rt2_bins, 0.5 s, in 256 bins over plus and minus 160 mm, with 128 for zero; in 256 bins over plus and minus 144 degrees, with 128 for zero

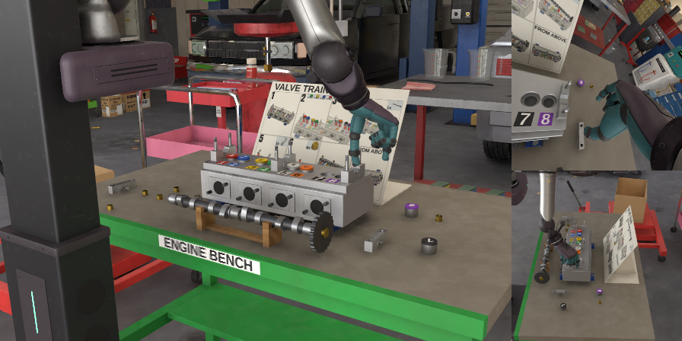R 427 -367 173, 0 1 -100, 90 -43 -1, 41, tips 15 8 124, 15 85 125, 7 43 75, -10 41 66, -21 39 59. Base. Camera -714 -904 499, 78 57 -27, 58 -81 -3

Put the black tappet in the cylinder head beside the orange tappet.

0 113 48 65 128 128 116 144 128 128 128 128 128 128 128 128 128 128 128 128 128 128 128 128 128 128
